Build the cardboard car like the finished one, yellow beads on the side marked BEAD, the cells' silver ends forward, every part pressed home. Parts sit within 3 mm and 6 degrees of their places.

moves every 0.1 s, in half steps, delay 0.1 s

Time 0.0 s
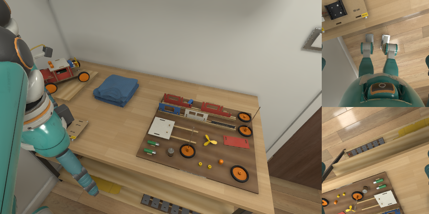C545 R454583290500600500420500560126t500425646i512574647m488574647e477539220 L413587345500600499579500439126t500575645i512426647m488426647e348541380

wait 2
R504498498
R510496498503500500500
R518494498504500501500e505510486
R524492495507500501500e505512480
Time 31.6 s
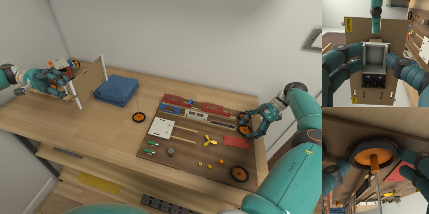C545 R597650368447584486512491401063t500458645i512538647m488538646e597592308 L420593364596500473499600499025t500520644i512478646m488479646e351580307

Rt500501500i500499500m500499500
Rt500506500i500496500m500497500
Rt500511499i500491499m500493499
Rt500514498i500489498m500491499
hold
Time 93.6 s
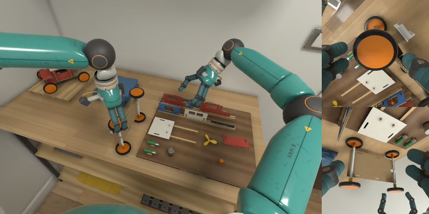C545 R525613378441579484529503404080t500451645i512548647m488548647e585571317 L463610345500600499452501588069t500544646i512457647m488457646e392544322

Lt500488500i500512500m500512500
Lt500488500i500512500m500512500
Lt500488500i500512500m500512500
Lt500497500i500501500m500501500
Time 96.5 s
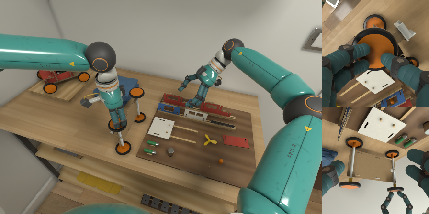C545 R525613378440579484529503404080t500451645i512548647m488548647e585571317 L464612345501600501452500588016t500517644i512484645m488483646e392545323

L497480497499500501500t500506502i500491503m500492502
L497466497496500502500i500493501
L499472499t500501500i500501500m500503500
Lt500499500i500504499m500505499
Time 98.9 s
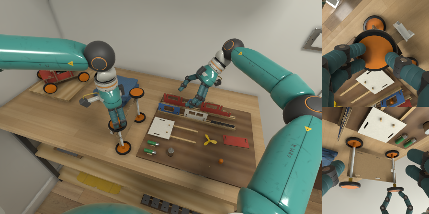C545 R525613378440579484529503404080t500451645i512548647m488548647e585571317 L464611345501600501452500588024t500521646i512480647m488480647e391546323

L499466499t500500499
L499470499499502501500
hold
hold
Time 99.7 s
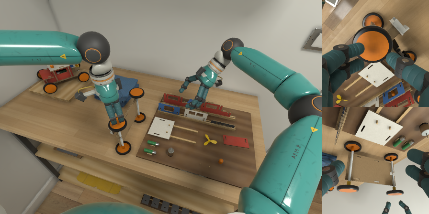C545 R526612374447584487525501403080t500451645i512548647m488548647e586569315 L462605346506600506459497591032t500525646i512476647m488476647e389544321

R500476424503520456500 L475484507533538473500t500505500
R500480426503520456500 L478488509533538473500
R499480428503520456500 L479490511533538473500e416532449
R499478425503520456500 L478490509533538473500
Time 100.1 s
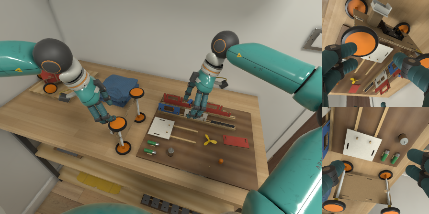C545 R526607358477597497510499401080t500451645i512548647m488548647e591559305 L458602348530592525484479596045t500532646i512469647m488469647e371550313

R499480431503518459500e483458489 L475492509534538472500
R500488459502512474500 L476498511534538472500
R499496486 L478502512533538473500
L479504511533538473500
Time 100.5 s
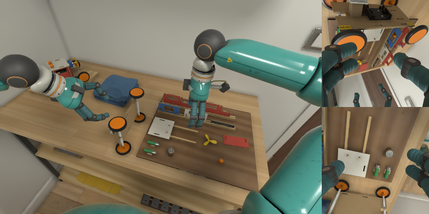C545 R527604346500600501499501400080t500451645i512548647m488548647e588551302 L453600351556575534504456590046t500532646i512469647m488469647e354559300

L479502511533538473500
L479502511530536476500
L481504512529532478500
L483504512528532479500e482530481
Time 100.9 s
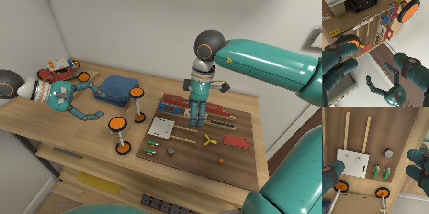C545 R527604346500600500499500400080t500451645i512548647m488548647e588551302 L449600353578555531516435574046t500532646i512469647m488469647e345567289

L483504512528530479500e487532491
L483508512528530479500e490532499
L483518512529532478500e493538510
L483530512530536476500e498552526
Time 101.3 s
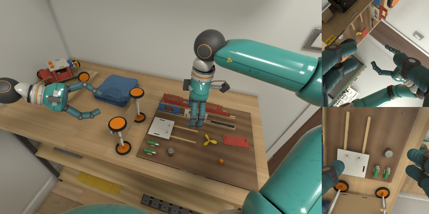C545 R527604346500600500499500400080t500451645i512548647m488548647e588551303 L446601355591536521519419555046t500532646i512469647m488469647e342574287

L482550513532536475500
L481570515533538473500
L481588515534538472500
L481604515534538472500
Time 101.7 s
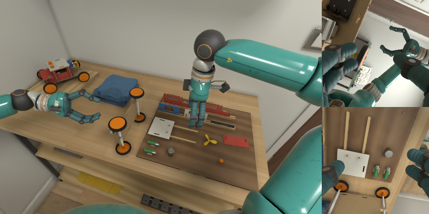C545 R527604346500600500499500400080t500451645i512548647m488548647e588551303 L442613358599515501514406530046t500532646i512469647m488469647e343588294

L482614513534538472500
L482614513534538475500e562610563
L489580509525528482500e553570546
L497534503
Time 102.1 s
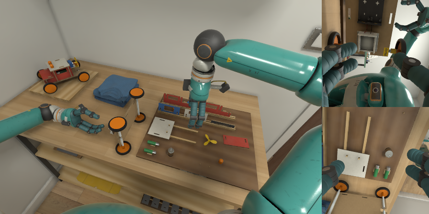C545 R527604346500600500499500400080t500451645i512548647m488548647e588551303 L438637359597497475499400505046t500532646i512469647m488469647e352613307

hold
hold
hold
hold
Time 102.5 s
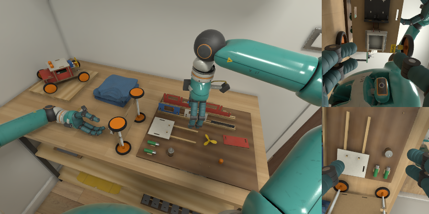C545 R527604346500600500499500400080t500451645i512548647m488548647e588551303 L438638359596497473497400502046t500532646i512469647m488469647e356616309

hold
L499500501
hold
hold
L527498495t500499500i500501500m500501500
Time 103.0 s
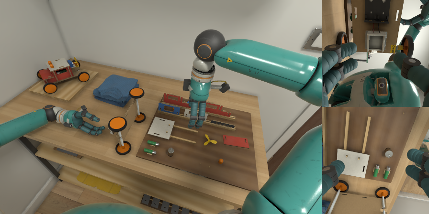C545 R527604346500600500499500400080t500451645i512548647m488548647e588551303 L437638360596497473497400502046t500532646i512469647m488469647e356616309

L550498487501500501500
L552498485
L543498488
L532498492
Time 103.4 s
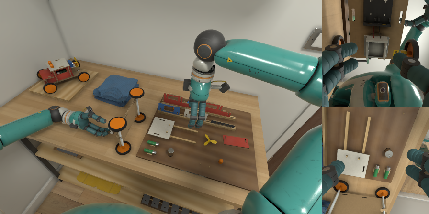C545 R527604346500600500499500400080t500451645i512548647m488548647e588551303 L445638358596498473498400502044t500531646i512469647m488470647e357617310

L522498493
L511500497
L504500498
hold
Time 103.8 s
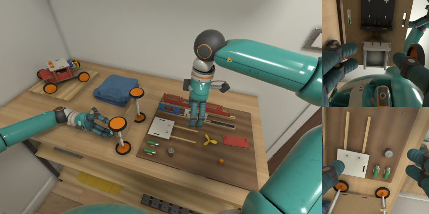C545 R527604346500600500499500400080t500451645i512548647m488548647e588551303 L451638356596497473498400502044t500531646i512470647m488470647e358618311

Lt500495500i500505500m500505500
Lt500494500i500511500m500511500
Lt500494500i500505500m500505500
Lt500494500i500506500m500506500
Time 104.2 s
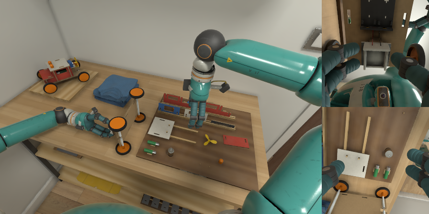C545 R527604346500600500499500400080t500451645i512548647m488548647e588551303 L451638356596497473498400502036t500528646i512474647m488474647e358618311

Lt500497499i500503499m500503499
Lt500489496i500509497m500510497
Lt500480491i500516494m500516494
Lt500474489i500520493m500520493
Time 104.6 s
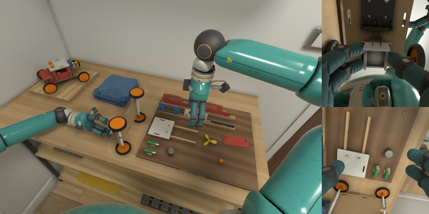C545 R527604346500600500499500400080t500451645i512548647m488548647e588551303 L451638356596498473498400502027t500523645i512479646m488479646e358618311

hold
Lm500520493
hold
Lm500521492
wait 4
L501500499
hold
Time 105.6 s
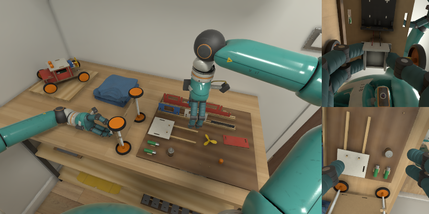C545 R527604346500600500499500400080t500451645i512548647m488548647e588551303 L451638356596498473498400502025t500521645i512479646m488479646e358618311

hold
hold
L500480500499500501500
L500456500497498503500
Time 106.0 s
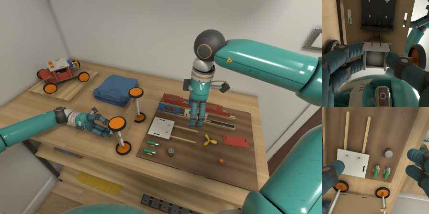C545 R527604346500600500499500400080t500451645i512548647m488548647e588551303 L451638356596498473498400502025t500521645i512479646m488479646e357618311

L501436501496494507500e480450495
L504426501493488513500
L506420503488482522500
L509422503483476530500
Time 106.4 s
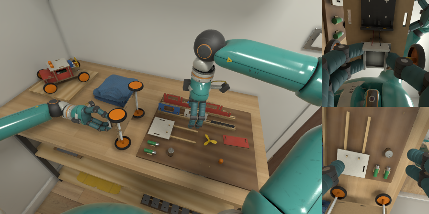C545 R527604346500600500499500400080t500451645i512548647m488548647e588551303 L451626357597503477504400505025t500521645i512479646m488479646e353608309

L509438503481472535500
L510458501481472535500
L511476502481472535500
L510484504479472535500
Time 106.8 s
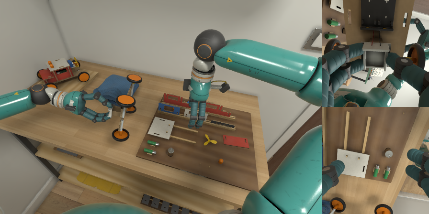C545 R527604346500600500499500400080t500451645i512548647m488548647e588551303 L453613358597525494526406521025t500521645i512479646m488479646e348590304

L510490504479472535500
L511494502481472535500
L511496502481472535500
L513496504479472535500
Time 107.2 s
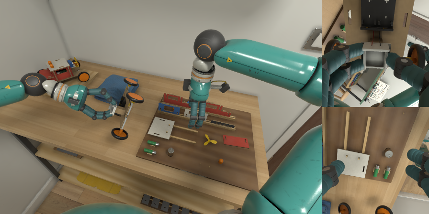C545 R527604346500600500499500400080t500451645i512548647m488548647e588551303 L455611359586550508543419541025t500521645i512479646m488479646e350578304

L513496504479472535500e534450526
L512496505480472536500e541448530
L512496505480470536500
L513496507480470536500
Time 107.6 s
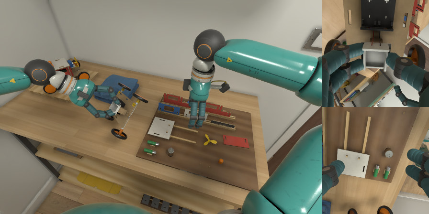C545 R527604346500600500499500400080t500451645i512548647m488548647e588551303 L458610360568572514551440561025t500521645i512479646m488479646e356567308

L513496507480470536500t500477490i500520492
L514498505480472536500
L514504505480472536500
L514510505480472536500
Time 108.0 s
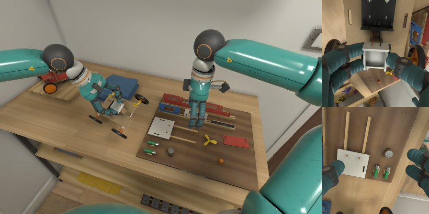C545 R527604346500600500499500400080t500451645i512548647m488548647e588551303 L460610361542589514549464579025t500521645i512479646m488479646e369558317

L514524505481472535500
L516542506481472535500e583482536
L513574507483474533500e584500539
L512596505484478529500e574518538
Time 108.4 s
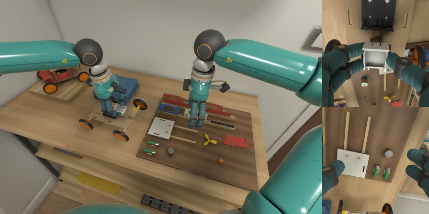C545 R527604346500600500499500400080t500451645i512548647m488548647e588551303 L462616362515599506537488592025t500521644i512479646m488479646e386553325

L506588503489486517500
L503558500496494507500
L501528499
hold
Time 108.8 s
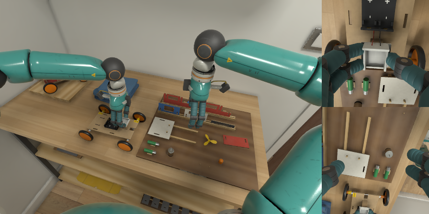C545 R527604346500600500499500400080t500451645i512548647m488548647e588551303 L464633363500600499527501596025t500521645i512479646m488479646e397557332

L500500500
hold
hold
hold
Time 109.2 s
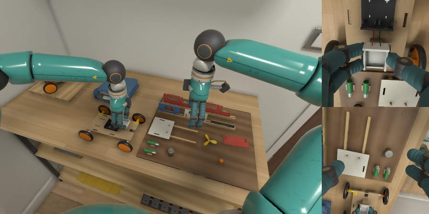C545 R527604346500600500499500400080t500451645i512548647m488548647e588551303 L464634362500600499528501596025t500521645i512479646m488479646e398558332

hold
Lt500486495i500513496m500513496
Lt500498499i500502499m500502499
Lt500501500i500499500m500499500
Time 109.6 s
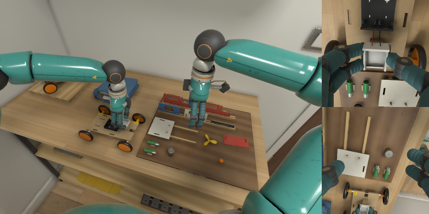C545 R527604346500600500499500400080t500451645i512548647m488548647e588551303 L464634362500600499528501596025t500521645i512479646m488479646e398558332

Lt500502500i500497500m500497500
Lt500503500i500496500m500497500
Lt500506500i500493500m500493500
Lt500508500i500492500m500492500
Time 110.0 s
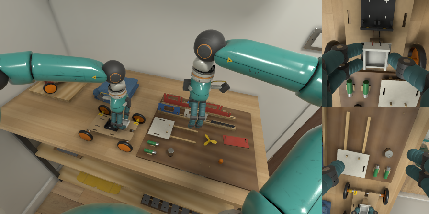C545 R527604346500600500499500400080t500451645i512548647m488548647e588551303 L464634362500600499528501596031t500525645i512477646m488477646e397558332

Lm500493500
hold
Li500498500
hold
